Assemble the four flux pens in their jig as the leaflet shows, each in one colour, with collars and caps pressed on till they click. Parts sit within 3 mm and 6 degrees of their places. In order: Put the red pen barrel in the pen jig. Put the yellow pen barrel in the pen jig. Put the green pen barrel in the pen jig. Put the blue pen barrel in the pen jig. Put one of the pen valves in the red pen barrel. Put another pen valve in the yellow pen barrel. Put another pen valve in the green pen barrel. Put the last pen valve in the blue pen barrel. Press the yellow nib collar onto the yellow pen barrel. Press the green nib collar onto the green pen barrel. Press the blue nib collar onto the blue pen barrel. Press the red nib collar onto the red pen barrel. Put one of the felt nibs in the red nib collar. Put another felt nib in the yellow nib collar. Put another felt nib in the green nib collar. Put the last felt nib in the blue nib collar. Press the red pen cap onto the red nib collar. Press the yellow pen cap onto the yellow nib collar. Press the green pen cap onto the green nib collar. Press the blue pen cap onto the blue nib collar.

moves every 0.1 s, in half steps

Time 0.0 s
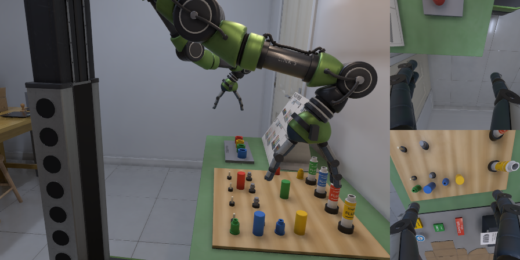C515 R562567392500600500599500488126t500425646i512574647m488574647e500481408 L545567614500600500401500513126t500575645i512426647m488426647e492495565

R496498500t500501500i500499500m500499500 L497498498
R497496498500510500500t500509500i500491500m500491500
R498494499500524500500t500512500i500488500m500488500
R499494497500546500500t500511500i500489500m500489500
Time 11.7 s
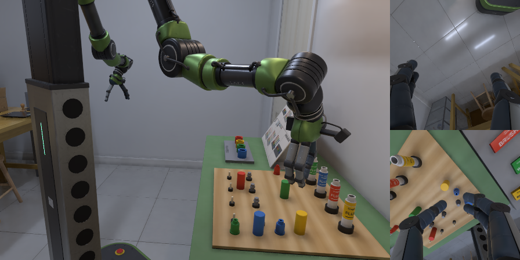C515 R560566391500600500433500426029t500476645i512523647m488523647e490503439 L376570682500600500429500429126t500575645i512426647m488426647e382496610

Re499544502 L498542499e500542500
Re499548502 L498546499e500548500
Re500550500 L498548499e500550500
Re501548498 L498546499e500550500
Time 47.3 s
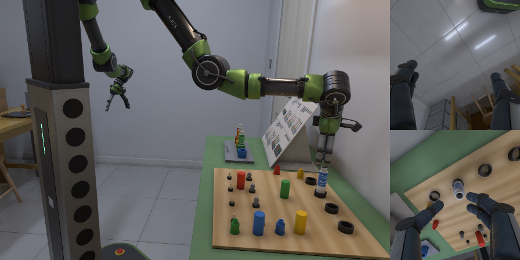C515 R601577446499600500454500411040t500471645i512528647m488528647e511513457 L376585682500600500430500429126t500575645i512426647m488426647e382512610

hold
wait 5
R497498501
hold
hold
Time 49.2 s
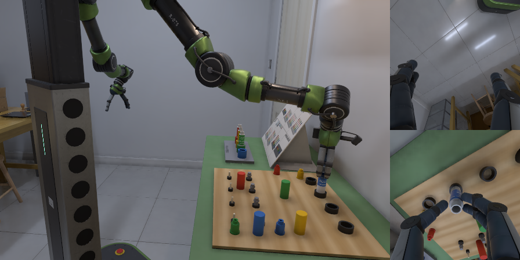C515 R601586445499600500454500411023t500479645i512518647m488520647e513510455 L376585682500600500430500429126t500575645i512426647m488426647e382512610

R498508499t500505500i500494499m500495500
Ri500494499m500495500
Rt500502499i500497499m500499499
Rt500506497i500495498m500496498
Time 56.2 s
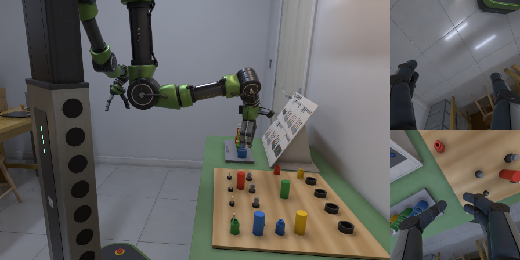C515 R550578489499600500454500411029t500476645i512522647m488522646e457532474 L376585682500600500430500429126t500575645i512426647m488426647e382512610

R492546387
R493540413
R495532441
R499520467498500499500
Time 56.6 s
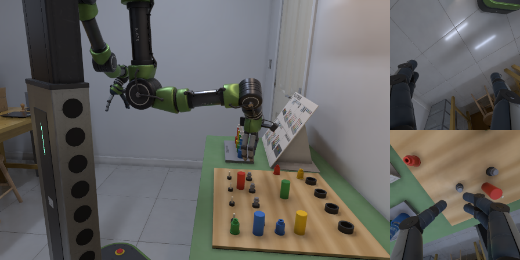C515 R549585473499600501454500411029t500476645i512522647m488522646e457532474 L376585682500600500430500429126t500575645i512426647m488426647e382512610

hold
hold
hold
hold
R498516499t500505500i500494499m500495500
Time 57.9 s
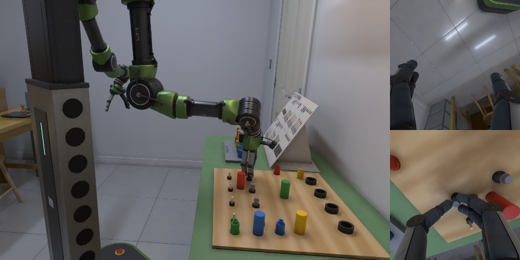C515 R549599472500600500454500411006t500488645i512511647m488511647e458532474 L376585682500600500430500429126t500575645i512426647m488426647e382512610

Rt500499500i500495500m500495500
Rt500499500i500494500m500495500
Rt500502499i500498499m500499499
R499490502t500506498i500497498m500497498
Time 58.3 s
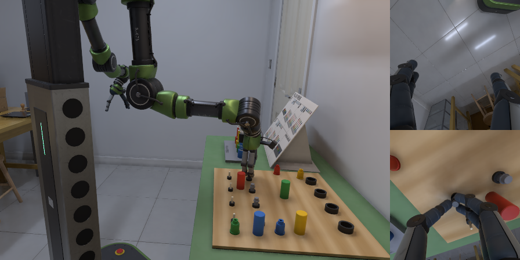C515 R549599471500600500454500411004t500487646i512508647m488508647e458532474 L376585682500600500429500429126t500575645i512426647m488426647e382512610

R501472505i500497498
R510452527
R523442560500498500500
R535440595t500503499i500498499m500498499
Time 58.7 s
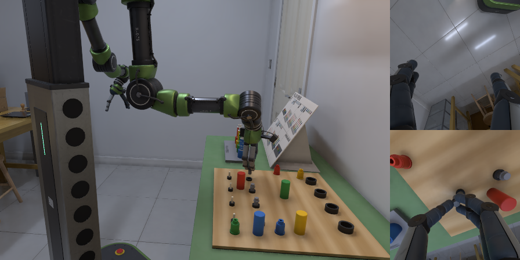C515 R551593475500600500454500411002t500489645i512508647m488508646e458532474 L376585682500600500430500429126t500575645i512426647m488426647e382512610

R543446618497496501500
R543452629
R541458633499496502500
R537460635499496502500
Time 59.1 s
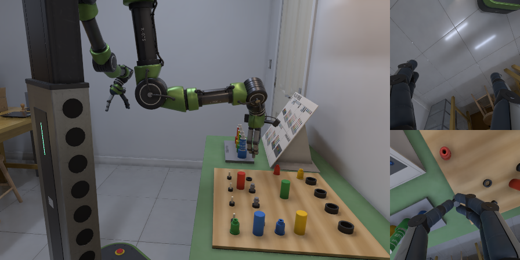C515 R558585495499600498456497410002t500489645i512508647m488508646e464531475 L376585682500600500430500429126t500575645i512426647m488426647e382512610

R530462638
R522462640500496500500
R515462641500496500500
R508462641i500497499
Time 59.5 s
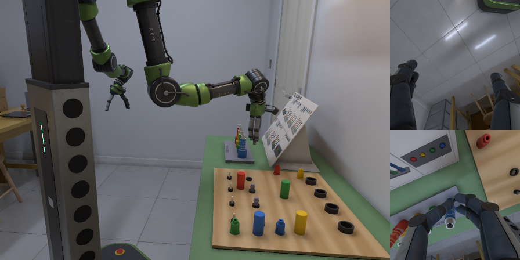C515 R562579518498600496458496409002t500489645i512508647m488508646e473530479 L376585682500600500430500429126t500575645i512426647m488426647e382512610

R503462641499498502500
R496462641497498501500i500498499
R489462642497496501500
R481464639
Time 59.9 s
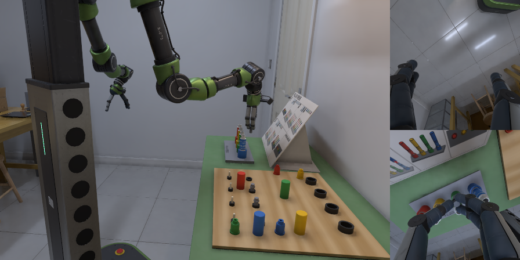C515 R562573542498600494460494409002t500489645i512508647m488508646e481528487 L376585682500600500430500429126t500575645i512426647m488426647e382512610

R476466641499496502500
R473476637
R471488629499496502500
R474504603
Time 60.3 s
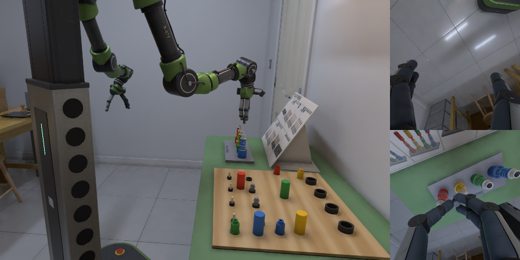C515 R558569564497600493461492408002t500489645i512508646m488508646e486524498 L376585682500600500430500429126t500575645i512426647m488426647e382512610

R482516571
R489520538
hold
hold
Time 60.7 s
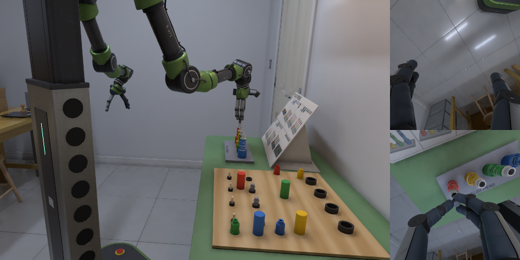C515 R556572574497600493462492408002t500489645i512508646m488508646e487522503 L376585682500600500430500429126t500575645i512426647m488426647e382512610

hold
hold
hold
R501502498503500499500
R502504497504500498500
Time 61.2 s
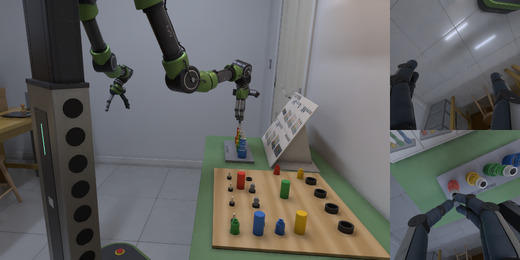C515 R556572574497600493462493408002t500489645i512508646m488508646e487522503 L376585682500600500430500429126t500575645i512426647m488426647e382512610

R500508496
R500510496
R499514497
R499516497
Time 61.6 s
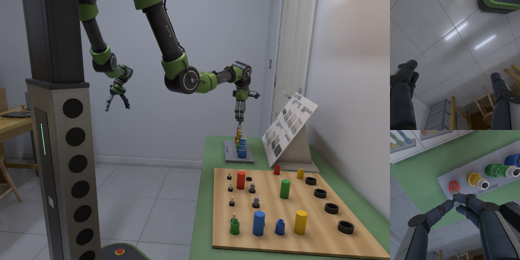C515 R556574574498600494462494408002t500489645i512508646m488508646e487522502 L376585682500600500430500429126t500575645i512426647m488426647e382512610

R499518497
R499518497
hold
hold
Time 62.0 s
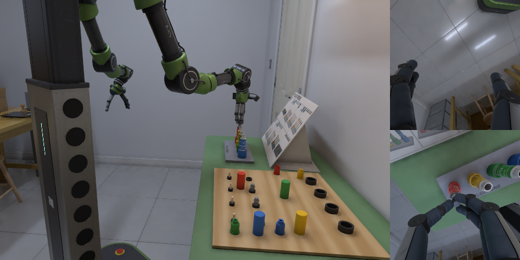C515 R556577574498600494462494408002t500489645i512508646m488508646e487523502 L376585682500600500430500429126t500575645i512426647m488426647e382512610

hold
hold
R499504497
R499506497t500499500i500501500m500501500
Rt500494500i500507500m500507500
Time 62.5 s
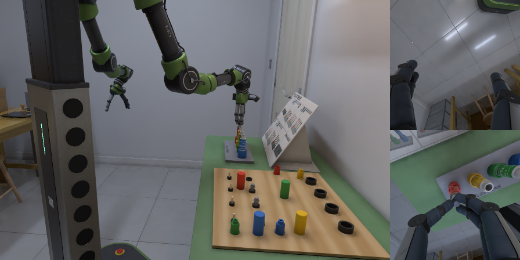C515 R556578574498600494462494408002t500489645i512509647m488509646e487523502 L376585682500600500430500429126t500575645i512426647m488426647e382512610

Rt500490500i500511500m500511500
R499492497i500512500m500511500
R501478494
R499452481i500503500m500503500
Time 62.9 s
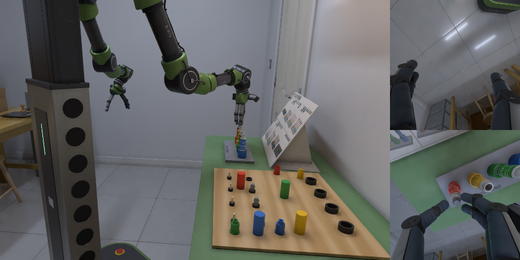C515 R556577574498600494462494408023t500480645i512520646m488519646e487523502 L376585682500600500430500429126t500575645i512426647m488426647e382512610

R497430461
R494434423
R493454389503500499500
R491482365
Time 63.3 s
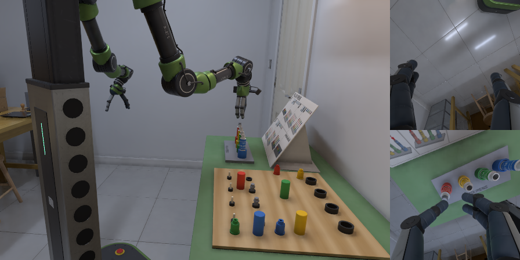C515 R555567564498600495462495408024t500479645i512520646m488520646e483525496 L376585682500600500429500429126t500575645i512426647m488426647e382512610

R490502355
R489516352
R489522352500500500500
R490524351
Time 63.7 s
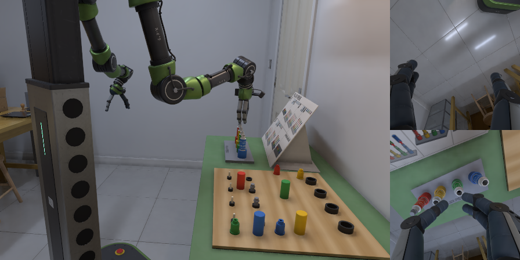C515 R554569541499600496462496408024t500479645i512520646m488520646e474530484 L376585682500600500430500429126t500575645i512426647m488426647e382512610

R489524352500500500500
R487524351502500501500
R487524351503500499500
R487524351
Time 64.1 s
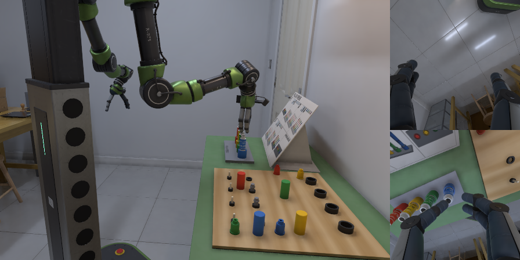C515 R552573517499600498462497408024t500479645i512520646m488520646e465531477 L376585682500600500430500429126t500575645i512426647m488426647e382512610

R489524352
R489524352
R489524352500500500500
R489524352
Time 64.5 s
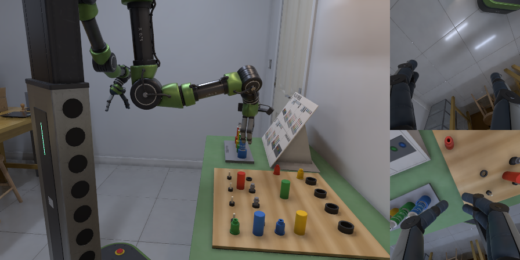C515 R550576493499600499462499407024t500479645i512520646m488520646e459532474 L376585682500600500430500429126t500575645i512426647m488426647e382512610

R489524352500500500500
R489524352
R489526352500500500500
R490528358500500500500
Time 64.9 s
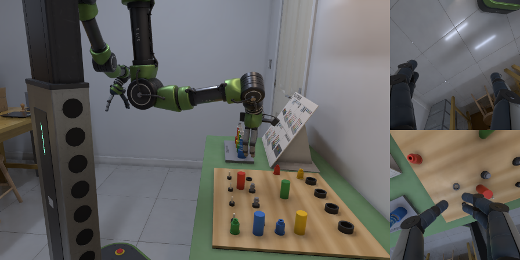C515 R549581469500600500462500407024t500479645i512520646m488520646e459532474 L376585682500600500430500429126t500575645i512426647m488426647e382512610

R491530369
R492530398500500500500
R494528427
R496520459
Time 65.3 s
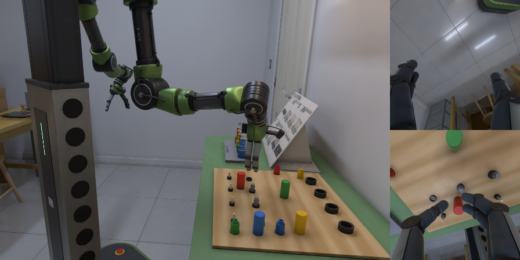C515 R548585451500600501462501407024t500479645i512520646m488520646e463532471 L376585682500600500430500429126t500575645i512426647m488426647e382512610

hold
hold
hold
hold
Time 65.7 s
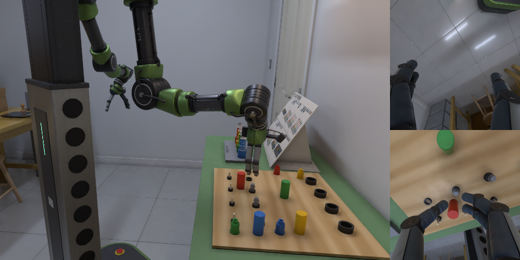C515 R547587449500600500462500407024t500479645i512520646m488520646e464531471 L376585682500600500430500429126t500575645i512426647m488426647e382512610

R500516500t500503500i500496500m500496500
R500534500t500504500
R500552500i500496500m500496500
R501560498t500504500i500495500m500496500
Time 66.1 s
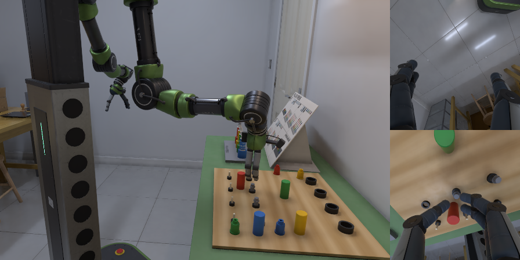C515 R547592449500600500462500407017t500483645i512517646m488516646e464531471 L376585682500600500430500429126t500575645i512426647m488426647e382512610

R499554497t500504500m500496500
R498540499t500504500i500495500m500496500
R498524499t500504500i500495500m500496500
Rt500504500i500495500m500496500
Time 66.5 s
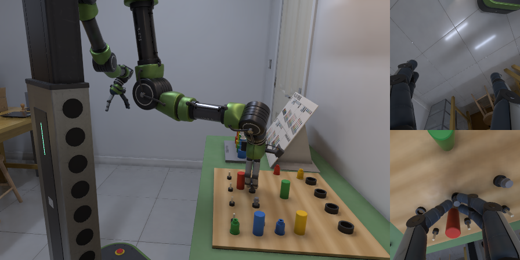C515 R548599449500600500462500407007t500488645i512511647m488512646e464531470 L376585682500600500430500429126t500575645i512426647m488426647e382512610

Rt500504500i500495500m500496500
Rt500504500i500495500m500495500
Rt500499500i500495500m500495500
Ri500495500m500494500
R498492499t500503499i500497499m500498499
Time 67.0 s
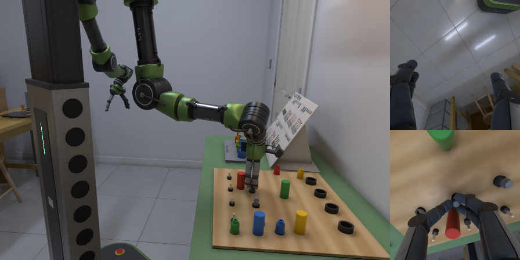C515 R548599449500600500462500407004t500488646i512508648m488509647e464531470 L376585682500600500429500429126t500575645i512426647m488426647e382512610

R498472499t500507498i500496498m500497498
R501442510
R502412524i500496498m500496498
R503402555m500495498
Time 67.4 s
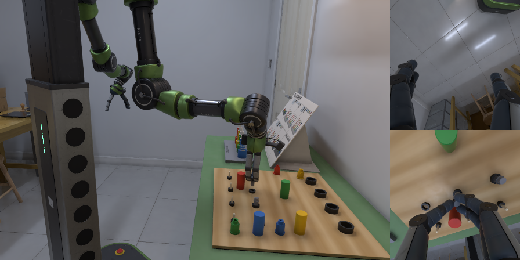C515 R548591451500600500462500407001t500490645i512508647m488509647e463532471 L376585682500600500430500429126t500575645i512426647m488426647e382512610

R503412585
R505434614499500502500
R508452630
R510466638499500502500
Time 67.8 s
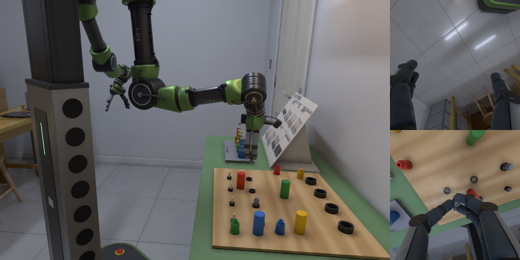C515 R549579467499600499462498407001t500490645i512508647m488509647e460532473 L376585682500600500430500429126t500575645i512426647m488426647e382512610

R508472641
R508476641500500500500
R508476641500500500500
R508478641
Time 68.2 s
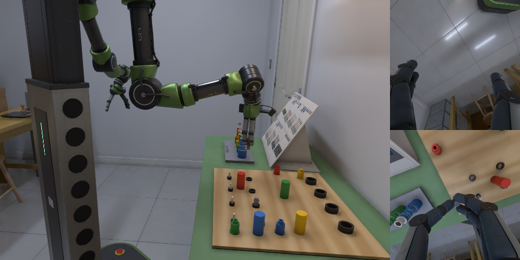C515 R550575490498600497462497408001t500490645i512508647m488509647e459532474 L376585682500600500429500429126t500575645i512426647m488426647e382512610

R510478642500500500500
R509478644500500500500
R509476644500500500500
R510476642500500500500
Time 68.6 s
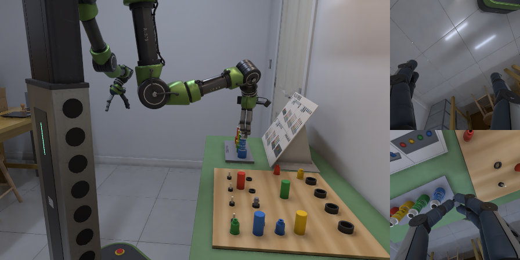C515 R552571514498600496462496408001t500490645i512508647m488509647e465531477 L376585682500600500430500429126t500575645i512426647m488426647e382512610

R510476642500500500500m500496498
R508480641
R507482643500500500500
R507490638
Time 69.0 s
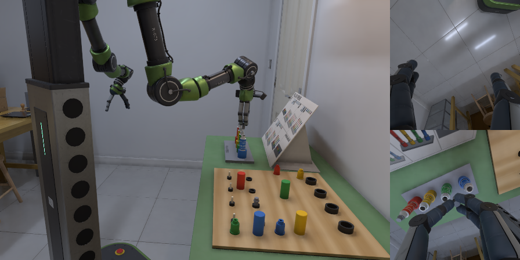C515 R553568537498600495462494408001t500490645i512508647m488509647e474530483 L376585682500600500430500429126t500575645i512426647m488426647e382512610

R508502630500500500500
R507516604
R504524569500500500500
R502524536
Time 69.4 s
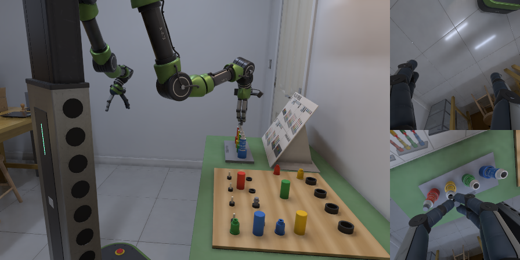C515 R555570556498600494462493408001t500490645i512508647m488509647e481527492 L376585682500600500429500429126t500575645i512426647m488426647e382512610

R499516513
hold
hold
hold
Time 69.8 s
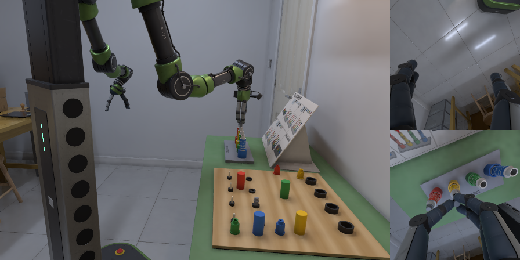C515 R555572558498600494462494408001t500490645i512508647m488509647e481527493 L376585682500600500430500429126t500575645i512426647m488426647e382512610

hold
R499502497498500496500
R498504496494500494500
R498508496
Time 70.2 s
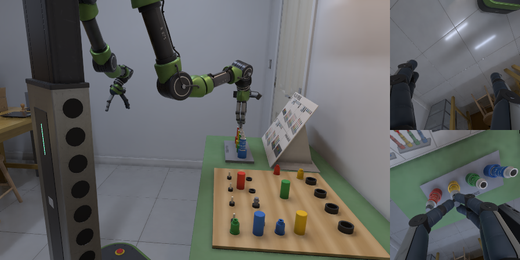C515 R554573558499600492462493408001t500490645i512508647m488509647e481527493 L376585682500600500430500429126t500575645i512426647m488426647e382512610

R498510496
R499514497
R499518497
R499518497
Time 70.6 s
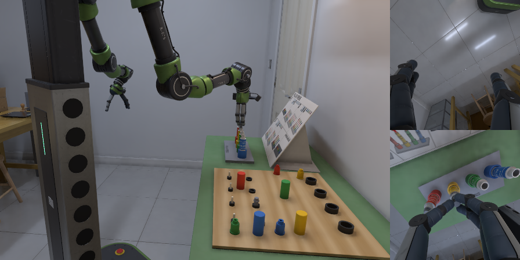C515 R554575558500600491462492408001t500490645i512508647m488509647e480527493 L376585682500600500430500429126t500575645i512426647m488426647e382512610

R499518497
hold
hold
R499502497
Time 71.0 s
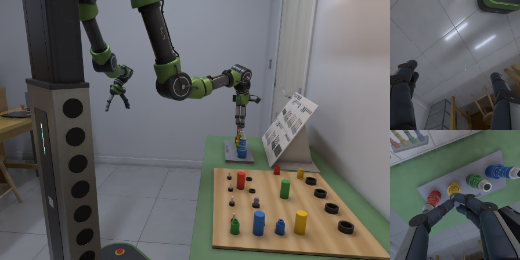C515 R554577558500600492462492408001t500490645i512508647m488509647e480527493 L376585682500600500430500429126t500575645i512426647m488426647e382512610

hold
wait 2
R499502497t500502499i500498499m500498499
R499504497t500499500i500499500m500499500
Rt500498500i500502500m500502500
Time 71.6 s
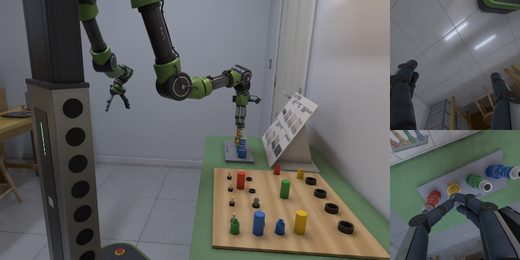C515 R554578558500600491462492408002t500489645i512508647m488509647e480527492 L376585682500600500430500429126t500575645i512426647m488426647e382512610

Rt500497500i500503500m500503500
R501494498t500496500i500505500m500505500
R500482496t500493500i500511500m500508500
R499454486t500492500i500511500m500509500
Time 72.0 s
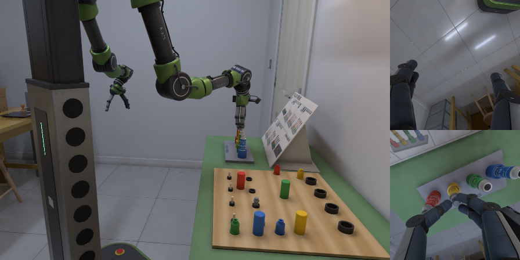C515 R554577558500600492462492408011t500485645i512513647m488514647e480527493 L376585682500600500430500429126t500575645i512426647m488426647e382512610

R499432467
R496432431503502499500i500504500
R493450396m500501500
R491478369502504501500
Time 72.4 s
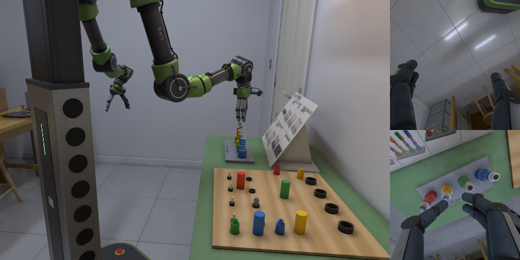C515 R554567549501600493461494408024t500479645i512520647m488520647e477528488 L376585682500600500429500429126t500575645i512426647m488426647e382512610

R489498359502504501500
R490512358502504501500
R490518358502504501500
R490522358502504501500
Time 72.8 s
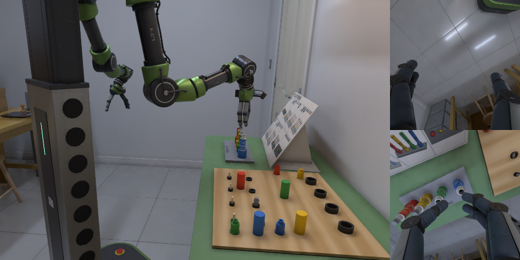C515 R552568526500600494459495409024t500479645i512520647m488520647e468531479 L376585682500600500430500429126t500575645i512426647m488426647e382512610

R489522357500504500500
R489522357501504498500
R489522357501504498500
R489522357502504501500
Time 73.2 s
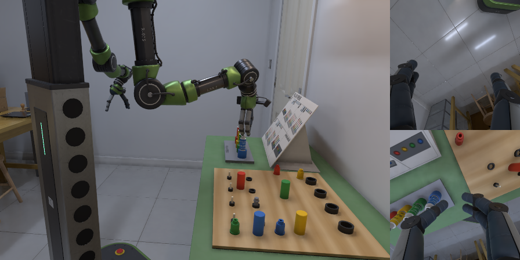C515 R551571503500600496457496410024t500479645i512520647m488520647e460532475 L376585682500600500430500429126t500575645i512426647m488426647e382512610

R489522357502504501500
R491522356502504501500
R489524357500504500500
R489524357500504500500
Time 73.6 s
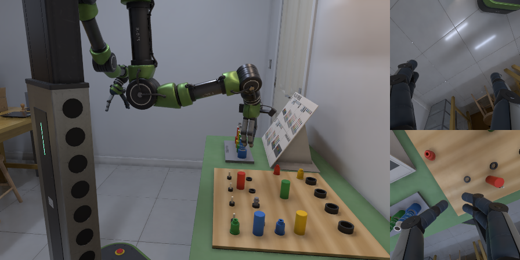C515 R549575480500600497455498411024t500479645i512520647m488520647e457532474 L376585682500600500430500429126t500575645i512426647m488426647e382512610

R489522357500504500500
R490522355502504501500
R490522355502506501500
R491524356
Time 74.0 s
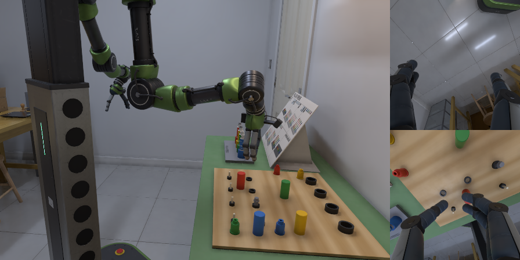C515 R548579457500600499453499412024t500479645i512520647m488520647e460532473 L376585682500600500430500429126t500575645i512426647m488426647e382512610

R490524358500504500500
R491526365500504500500
R491528377502504501500
R492528403
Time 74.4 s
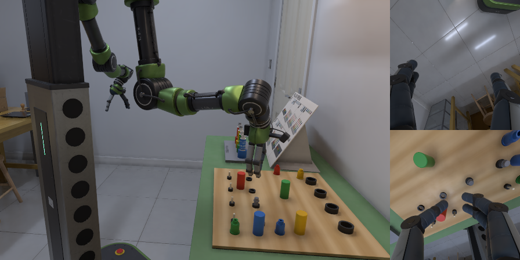C515 R546583435500600500451500413024t500479645i512520647m488520647e466531468 L376585682500600500430500429126t500575645i512426647m488426647e382512610

R494526431
R496518463
hold
R499502495
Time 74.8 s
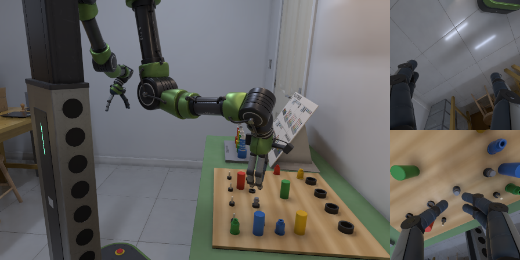C515 R546587427500600501450500413024t500479645i512520647m488520647e470530464 L376585682500600500430500429126t500575645i512426647m488426647e382512610

hold
hold
R499516497t500505500i500494500m500494500
R498534499
